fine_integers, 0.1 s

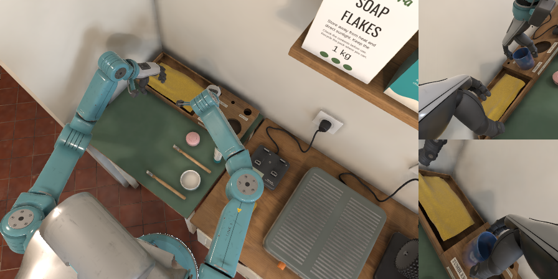R 681 -37 103, -1 -1 -100, 100 1 -1, 76, tips 15 1 125, 21 92 126, 4 92 126. L 651 174 163, -1 1 -100, -90 43 1, 62, tips 15 -8 124, 21 -85 125, 4 -86 125. Base. Camera 154 -203 1106, 37 11 -92, 35 -93 3
68056,-3669,10265,-22132,-22254,189,7563,1490,123,12463,2141,9194,12561,359,9177,12558,65089,17386,16262,16712,-26576,-126,6233,1519,-812,12437,2110,-8537,12542,433,-8552,12539,0,0,0

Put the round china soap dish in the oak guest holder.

68062,-3669,10483,-22134,-22255,184,7665,1491,126,12465,2135,9278,12551,365,9281,12550,65096,17381,16264,16712,-26575,-120,6218,1505,-865,12396,2112,-8522,12542,382,-8587,12548,-8,-9,-2
